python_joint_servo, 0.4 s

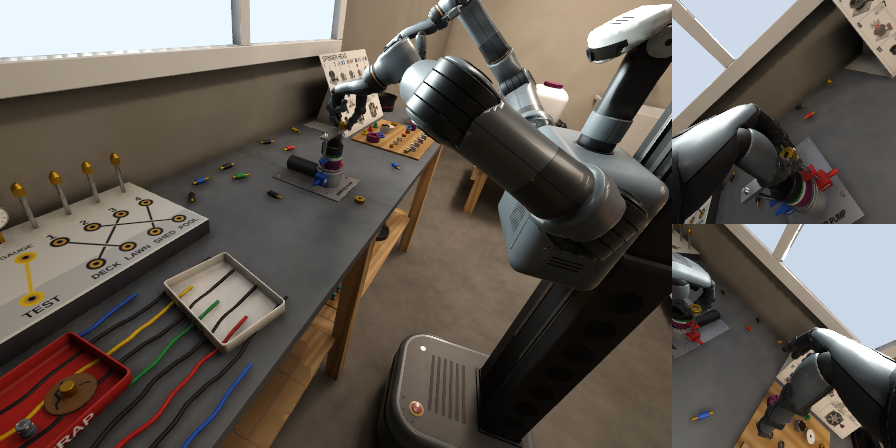R joints 49 101 -8 94 -82 92 -164, 479 -355 295, 0 0 -100, 100 0 0, 96, tips 17 -13 122, 29 106 123, 6 107 125, -18 107 121. L joints 113 40 -86 103 71 -69 82, 582 -117 169, 13 -3 -99, -97 22 -13, 15, tips 20 -28 123, 25 -61 125, 6 -58 124, -14 -43 57. Torso joints 498. Base. Camera 365 735 442, 18 -80 -57, -94 -30 13
right.servo_j([0.858, 1.770, -0.141, 1.636, -1.427, 1.607, -2.868])
right.gripper.move(0.096)
right.move_thumb(0.017, -0.013, 0.122)
right.move_index(0.029, 0.106, 0.123)
right.move_middle(0.006, 0.107, 0.125)
right.move_ring(-0.018, 0.107, 0.121)
left.servo_j([1.968, 0.695, -1.496, 1.792, 1.243, -1.201, 1.428])
left.gripper.move(0.015)
left.move_thumb(0.020, -0.028, 0.123)
left.move_index(0.025, -0.061, 0.125)
left.move_middle(0.006, -0.058, 0.124)
left.move_ring(-0.014, -0.043, 0.057)
torso.move(0.498)
base.move(0.000, 0.000, 0.000)

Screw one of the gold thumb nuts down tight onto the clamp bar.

right.servo_j([0.856, 1.771, -0.140, 1.636, -1.427, 1.606, -2.868])
left.servo_j([1.969, 0.687, -1.495, 1.786, 1.242, -1.215, 1.444])
left.gripper.move(0.000)
left.move_thumb(0.022, -0.077, 0.095)
left.move_index(0.023, -0.031, 0.110)
left.move_middle(0.006, -0.035, 0.109)
left.move_ring(-0.013, -0.043, 0.057)
